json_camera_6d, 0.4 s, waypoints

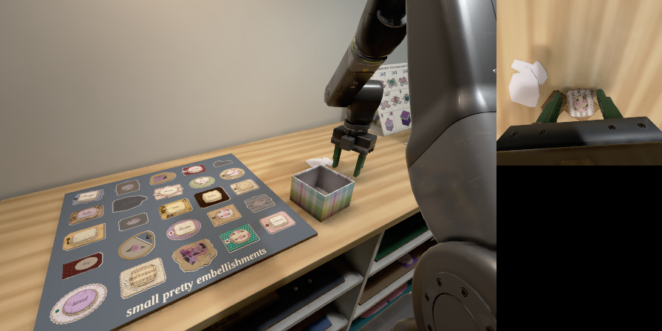R 303 8 738, -1 86 51, 66 39 -64, 60. Base. Camera 403, -1 -87 -49
{"arm": {"position": [0.303, 0.008, 0.738], "rotation": [0.750, -0.330, 0.573, 0.661, 0.386, -0.643], "gripper": 0.060}, "base": [0.000, 0.000, 0.000]}

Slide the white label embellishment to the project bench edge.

{"arm": {"position": [0.301, 0.008, 0.738], "rotation": [0.750, -0.330, 0.574, 0.661, 0.386, -0.643], "gripper": 0.060}, "base": [0.000, 0.000, 0.000]}
